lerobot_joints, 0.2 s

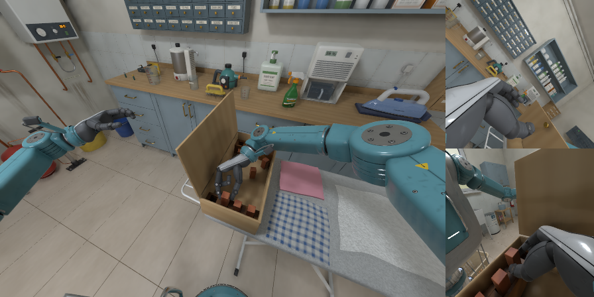R joints 94 9 -121 62 -11 72 130, 380 21 973, -78 3 -63, 2 100 2, 9, tips 15 31 124, 16 64 126, 7 45 62. L joints 24 58 -6 78 150 -60 9, 509 356 1147, -3 -99 13, -100 3 0, 47, tips 15 -16 124, 21 -78 126, 4 -78 125. Torso joints 336. Base. Head 6 43. Camera 141 8 1397, 73 7 -68, 10 -99 0
{"right_j1.pos": 93.7, "right_j2.pos": 8.7, "right_j3.pos": -120.7, "right_j4.pos": 61.9, "right_j5.pos": -10.7, "right_j6.pos": 71.8, "right_j7.pos": 130.4, "right_grip.pos": 9, "right_thumb_x.pos": 14.9, "right_thumb_y.pos": 30.6, "right_thumb_z.pos": 124.1, "right_index_x.pos": 15.6, "right_index_y.pos": 64.1, "right_index_z.pos": 125.6, "right_middle_x.pos": 6.7, "right_middle_y.pos": 44.8, "right_middle_z.pos": 62.4, "left_j1.pos": 24.5, "left_j2.pos": 57.8, "left_j3.pos": -6.3, "left_j4.pos": 78.3, "left_j5.pos": 149.9, "left_j6.pos": -60.5, "left_j7.pos": 8.9, "left_grip.pos": 49, "left_thumb_x.pos": 15.5, "left_thumb_y.pos": -16.0, "left_thumb_z.pos": 124.1, "left_index_x.pos": 21.0, "left_index_y.pos": -77.8, "left_index_z.pos": 125.5, "left_middle_x.pos": 4.2, "left_middle_y.pos": -77.5, "left_middle_z.pos": 125.4, "t1.pos": 336.1, "forward.pos": 0.0, "left.pos": 0.0, "turn_left.pos": 0.0, "pan.pos": 5.8, "tilt.pos": 43.1}

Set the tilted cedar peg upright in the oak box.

{"right_j1.pos": 93.7, "right_j2.pos": 8.7, "right_j3.pos": -120.7, "right_j4.pos": 61.8, "right_j5.pos": -10.7, "right_j6.pos": 72.0, "right_j7.pos": 130.3, "right_grip.pos": 0, "right_thumb_x.pos": 16.1, "right_thumb_y.pos": 40.8, "right_thumb_z.pos": 121.4, "right_index_x.pos": 17.3, "right_index_y.pos": 53.4, "right_index_z.pos": 122.5, "right_middle_x.pos": 6.7, "right_middle_y.pos": 44.9, "right_middle_z.pos": 62.3, "left_j1.pos": 24.5, "left_j2.pos": 57.8, "left_j3.pos": -6.3, "left_j4.pos": 78.4, "left_j5.pos": 149.9, "left_j6.pos": -60.4, "left_j7.pos": 9.0, "left_grip.pos": 48, "left_thumb_x.pos": 15.5, "left_thumb_y.pos": -15.6, "left_thumb_z.pos": 124.1, "left_index_x.pos": 20.9, "left_index_y.pos": -78.4, "left_index_z.pos": 125.1, "left_middle_x.pos": 4.2, "left_middle_y.pos": -77.4, "left_middle_z.pos": 125.4, "t1.pos": 336.1, "forward.pos": -0.1, "left.pos": -0.2, "turn_left.pos": 0.0, "pan.pos": 5.7, "tilt.pos": 43.1}
